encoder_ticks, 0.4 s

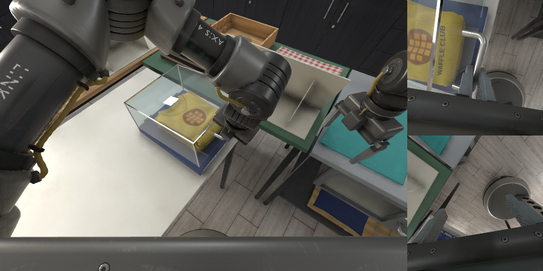R joints 125 57 -123 134 -75 11 59, 386 -364 201, 0 0 -100, -97 -25 0, 108. L joints 112 -20 -115 100 -66 -1 -10, 449 -80 142, 33 4 -94, -59 -77 -24, 10. Torso joints 734. Base. Head 0 56. Camera 121 -1 618, 56 0 -83, 0 -100 0
3468,2696,652,3574,1191,2177,2717,108,3317,1821,740,3191,1295,2031,1937,10,734,0,0,2048,2047,2685

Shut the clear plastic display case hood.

3468,2696,652,3574,1192,2177,2718,108,3300,1814,734,3185,1294,2023,1934,7,735,0,0,2048,2045,2684
